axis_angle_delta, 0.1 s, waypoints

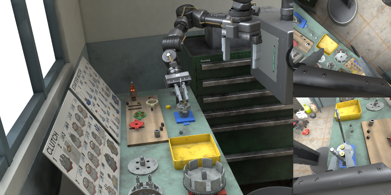R 448 -118 885, -12 73 -67, 99 17 0, 18. L 320 271 1160, 0 0 -100, -47 88 0, 110. Base. Camera 638 1266 1490, -2 -92 -39, -99 6 -10

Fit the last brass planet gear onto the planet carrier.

right position: 0.0 0.0 3.7
left position: 0.0 0.0 0.0; rotation: 0.82 -0.38 -0.44 0.2
base: 0.0 0.0 0.0
